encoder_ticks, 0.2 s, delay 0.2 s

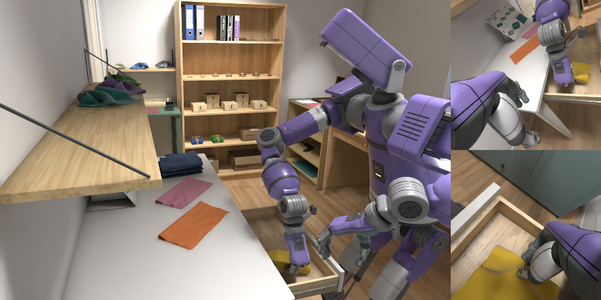R joints 88 15 -110 95 61 -54 0, 344 34 740, 0 -40 -92, 1 92 -40, 0, tips 15 35 125, 21 49 125, 2 48 125, -13 47 121. L joints -47 84 57 131 -89 46 161, 355 270 962, 0 0 -100, -64 76 0, 55, tips 15 -12 125, 21 -82 125, 4 -82 125, -13 -82 122. Torso joints 456. Base. Camera 812 814 1460, -26 -91 -33, -96 27 2
3051,2218,795,3127,2742,1432,2054,0,15,35,125,21,49,125,2,48,125,-13,47,121,1519,3000,2694,3543,1035,2572,3885,55,15,-12,125,21,-82,125,4,-82,125,-13,-82,122,456,0,0,2048

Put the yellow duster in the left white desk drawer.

3033,2170,794,3072,2742,1424,2053,0,20,72,106,19,27,114,5,39,119,-13,47,121,1519,3000,2694,3543,1036,2571,3884,55,15,-12,125,22,-82,125,4,-82,125,-13,-82,122,456,0,0,2048
